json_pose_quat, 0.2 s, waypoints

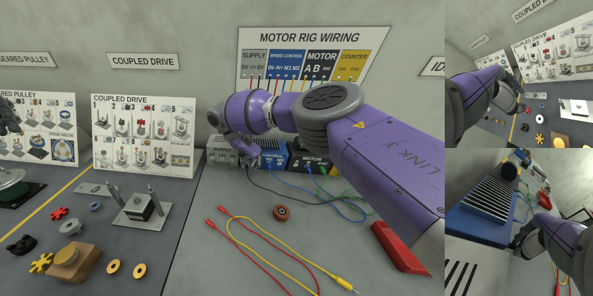R 575 -184 50, -1 1 -100, -54 -84 0, 6, tips 13 35 125, 25 55 126, 6 56 125, -10 42 56. L 460 308 317, 0 0 -100, -96 -26 0, 23, tips 15 -28 125, 24 -66 125, 6 -66 125, -10 -41 66. Base. Camera 183 -16 442, 79 -15 -59, -18 -98 0
{"right": {"position": [0.575, -0.184, 0.050], "rotation": [0.002, -0.960, 0.279, 0.006], "gripper": 0.006, "thumb": [0.013, 0.035, 0.125], "index": [0.025, 0.055, 0.126], "middle": [0.006, 0.056, 0.125], "ring": [-0.010, 0.042, 0.056]}, "left": {"position": [0.460, 0.308, 0.317], "rotation": [0.001, 0.795, -0.607, 0.001], "gripper": 0.023, "thumb": [0.015, -0.028, 0.125], "index": [0.024, -0.066, 0.125], "middle": [0.006, -0.066, 0.125], "ring": [-0.010, -0.041, 0.066]}, "base": [0.000, 0.000, 0.000]}

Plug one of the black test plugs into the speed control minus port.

{"right": {"position": [0.579, -0.186, 0.051], "rotation": [0.001, -0.960, 0.278, 0.005], "gripper": 0.000, "thumb": [0.017, 0.050, 0.120], "index": [0.022, 0.046, 0.123], "middle": [0.006, 0.051, 0.123]}, "left": {"position": [0.460, 0.307, 0.317], "gripper": 0.024, "thumb": [0.015, -0.027, 0.125], "index": [0.024, -0.066, 0.126]}}
